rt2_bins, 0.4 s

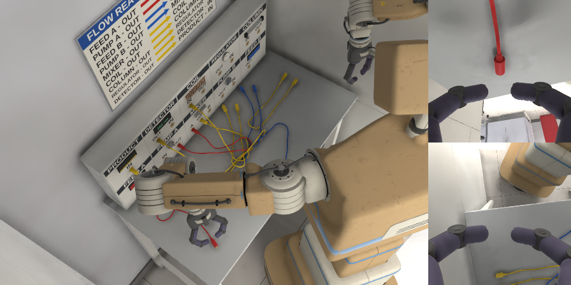R 405 -148 231, -19 -9 -98, -42 91 0, 22, tips 0 -20 130, 0 19 130. L 116 454 39, -44 -11 -89, 23 -97 0, 23, tips 0 20 130, 0 -20 131. Base. Camera -323 472 1390, 50 -8 -86, -31 -95 -9

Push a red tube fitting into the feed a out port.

0 128 128 128 128 128 128 209 128 128 128 128 128 128 127 128 97 128 128 128 252 128 120 125 128 141 122 128 128 128
